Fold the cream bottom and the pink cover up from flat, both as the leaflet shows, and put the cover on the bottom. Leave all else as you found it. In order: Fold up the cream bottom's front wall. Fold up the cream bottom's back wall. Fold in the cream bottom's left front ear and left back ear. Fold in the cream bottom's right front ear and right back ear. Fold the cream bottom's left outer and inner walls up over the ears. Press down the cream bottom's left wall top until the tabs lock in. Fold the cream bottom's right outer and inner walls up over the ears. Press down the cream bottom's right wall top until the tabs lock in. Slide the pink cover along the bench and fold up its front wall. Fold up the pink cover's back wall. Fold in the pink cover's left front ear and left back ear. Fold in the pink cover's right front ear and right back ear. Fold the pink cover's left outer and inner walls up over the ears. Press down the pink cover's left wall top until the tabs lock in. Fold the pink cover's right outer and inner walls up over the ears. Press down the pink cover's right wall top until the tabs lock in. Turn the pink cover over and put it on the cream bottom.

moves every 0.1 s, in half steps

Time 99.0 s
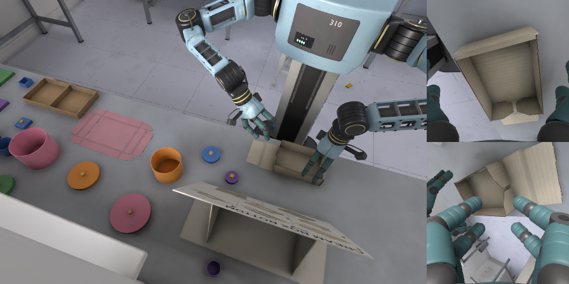C556 R539667371557575466448565555034t519475631i519525631m481525631r481475631e478627461 L585678352499600504443503418112t518581621i519419622m481420622r481581621e659601347

R474494495 L493534508491446497500
L495542507494466498500
L499540504
L501528503
hold
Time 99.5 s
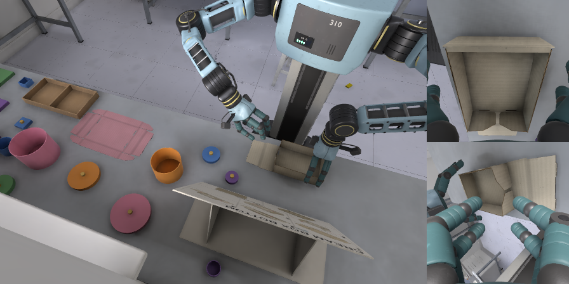C556 R536666370563570467445571544034t519475631i519525631m481525631r481475631e478629462 L584684353500600500465500406112t518581621i519419622m481420622r481581621e655603346

L501506503
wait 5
R502500501 L502498501
L502498501500498500500
R502502501
L502500501
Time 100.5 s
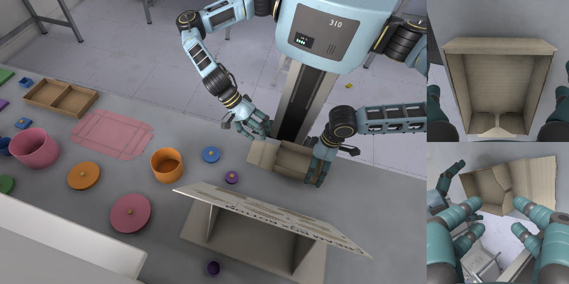C556 R536666370563570467445571544034t519475631i519525631m481525631r481475631e478629462 L584685353500600500465500406112t518581621i519419622m481420622r481581621e656604346

hold
hold
hold
R499502502498498499500 L499500502t500494504i500507504m500506504r500494504
R497506503496496499500 L499502502500502500500t500488508i500513508m500512508r500488508
R494514504494492498500 Lm500512508
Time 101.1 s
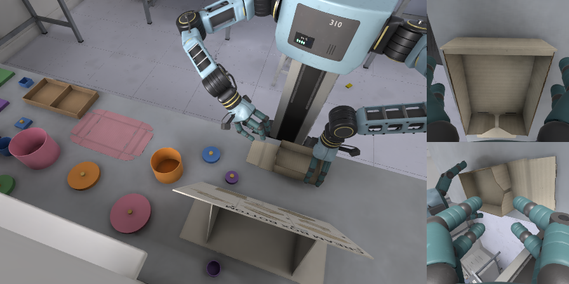C556 R535667370564570467444571543034t519475631i519525631m481525631r481475631e478629462 L584686352500600500465500406112t518573627i519427627m481426627r481574626e655604346

R492518506492490497500 Lt500489506i500511506m500512506r500490506
R492520506493488495500 Lt500489503i500511503m500512503r500490504
R491522507491488495500 Lt500490502i500510502m500505502r500490503
R489522507491486495500 Lt500496501r500492501
R489522507491486497500 L502498501499500502500i500505502m500505502r500496502
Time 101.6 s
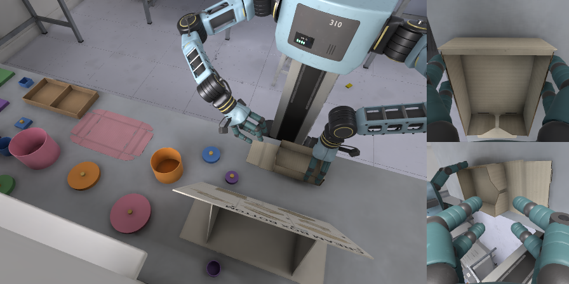C556 R534670371568566468444575535034t519475631i519525631m481525631r481475631e479632463 L584686352500600500465500406111t518563631i519436630m481435631r481563631e655604346

R490522505491486497500 L504496499502500507500t500493502i500513504m500515503r500491503
R490522505492488497500 L509494499505500515500t500488503i500520505m500522504r500484504
R492522506492488497500 L511492498508500524500t500486503i500521504m500521504r500481504e560504517
R492522506492488497500 L516490497511500529500m500519504r500480504
R494520506493488495500 L517490495510500531500r500481504
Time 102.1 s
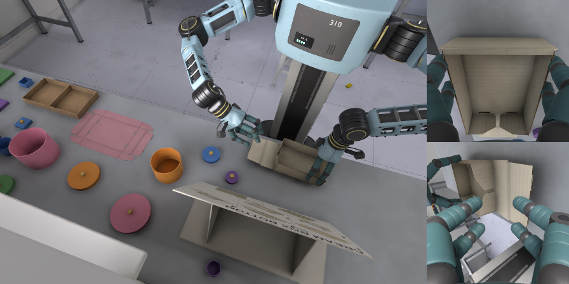C556 R532675372572563471442578526034t519475631i519525631m481525631r481475631e480635463 L585685352490599504465500406108t518562631i519438631m481438631r481563631e663605348

R492516504492490497500 L514492496510500527500
R495510502 L510494497508500520500
hold
hold
R499500502500500500500
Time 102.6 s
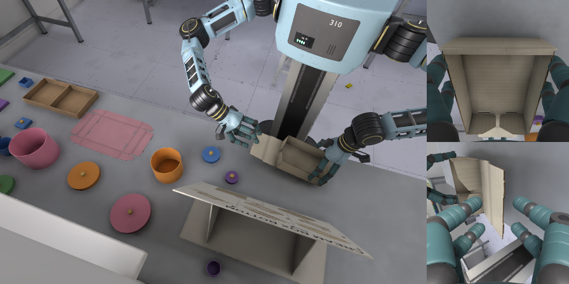C556 R531677372574561472442579521034t519475631i519525631m481525631r481475631e480637463 L586684351478597509465500406108t518562631i519438631m481438631r481563631e671607352

hold
hold
R512504496
R527508490
R548514483
R563514478
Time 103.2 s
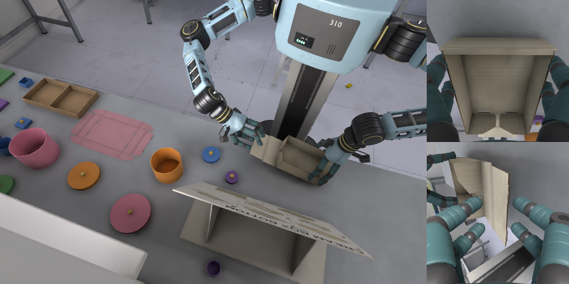C556 R535678370574561472443579521034t519475631i519525631m481525631r481475631e481637461 L586684351477597509465500406108t518562631i519438631m481438631r481563631e672607352

R562510480
R550504484
R533492491 L501500503498500499500
R518484496500500500500 L499500504497500497500
R514480496502500505500 L496500505496500492500
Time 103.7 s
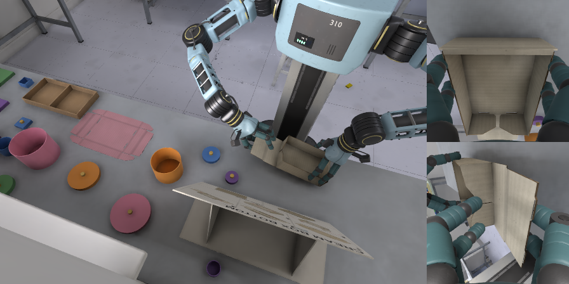C556 R543678367574562473442579521034t519475631i519525631m481525631r481475631e483639457 L586684351478597508465500406108t518562631i519438631m481438631r481563631e671607351

R516480497504500512500 L494500504496500488500
R518482496507500517500 L492502504495500485500
R521482495507500522500 L492504506493500483500
R526482492508500524500 L490504505492500480500
R531484492508500526500m500497500 L489506507490500480500
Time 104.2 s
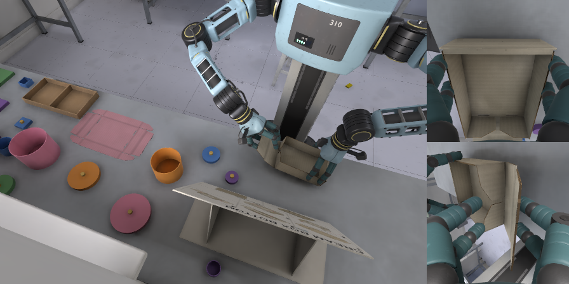C556 R546675366566571476433570525036t519475631i519527631m481527631r481475631e483634452 L585684352488599505465500406108t518562631i519438631m481437631r481563631e665605349

R536486487508500526500i500497500 L489506507490500480500
R541488487508500524500i500497500e518464445 L492506506492500480500
R548488485507500522500i500497500m500497499 L494504504493500483500
R552486485505500517500 L497504503496500488500
R552486485503500510500
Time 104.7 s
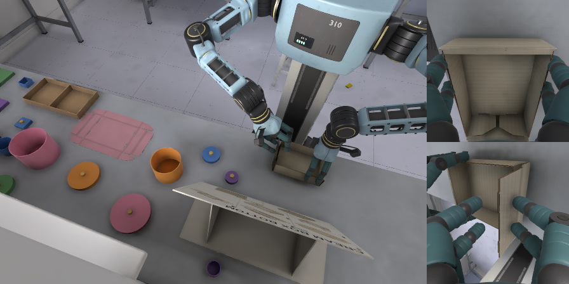C556 R554673363555581480424559528033t519475631i519524631m481524631r481475631e487628442 L584685352499600501465500406108t518562631i519438631m481437631r481563631e656604346

R548488485
R536492489m500501500 L499500504
R521496495
R494498504
R469498515
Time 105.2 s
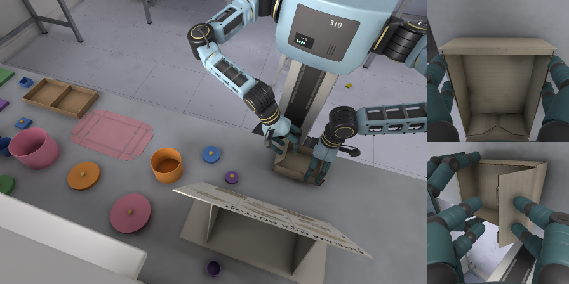C556 R559672361554582480423557528034t519475631i519525631m481525631r481475631e490627437 L584686352500600500465500406108t518562631i519438631m481438631r481563631e655604346

R443496522
R430496528
R443496524i500499499
R464498517i500500499
Ri500501500
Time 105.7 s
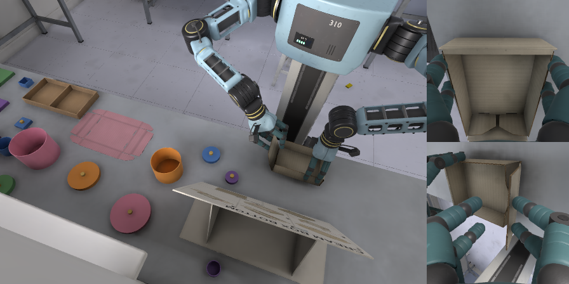C556 R549672365554582480423558528033t519475631i519524631m481525631r481475631e485627444 L584686353500600500465500406108t518562631i519438631m481438631r481563631e655604346

hold
hold
hold
R485500507t500503499i500496499m500497499r500504499
R466500513t500510497i500485496m500486496r500515496
